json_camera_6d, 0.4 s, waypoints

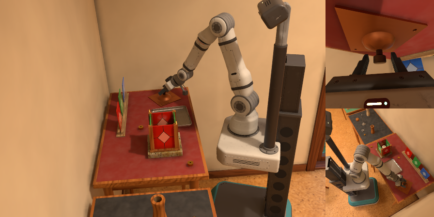R 6 -104 2042, -53 39 75, -61 44 -66, 55. Base. Camera 997, -6 -86 -51
{"arm": {"position": [0.006, -0.104, 2.042], "rotation": [0.586, 0.811, -0.009, -0.614, 0.436, -0.659], "gripper": 0.055}, "base": [0.000, 0.000, 0.000]}

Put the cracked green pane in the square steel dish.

{"arm": {"position": [0.016, -0.128, 1.983], "rotation": [0.678, 0.734, 0.035, -0.519, 0.512, -0.684], "gripper": 0.026}, "base": [-0.001, 0.000, 0.000]}
